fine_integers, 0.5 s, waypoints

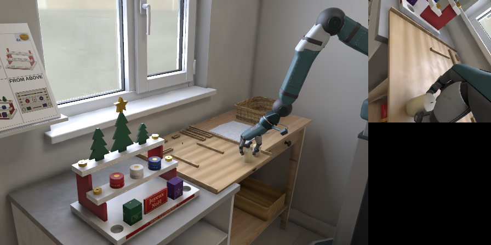R 372 -431 851, -11 -11 -99, 73 -68 -1, 20, tips 15 23 124, 15 72 126, 6 43 74. Base. Camera 1467 220 1439, -68 -64 -35, -70 72 3
37206,-43110,85103,28221,12317,-2275,1976,1542,2260,12448,1534,7167,12568,642,4305,7429,0,0,0

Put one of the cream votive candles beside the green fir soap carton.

37207,-43204,84997,28190,12492,-2261,236,1612,3702,12110,1652,5809,12199,650,4317,6739,-28,0,0
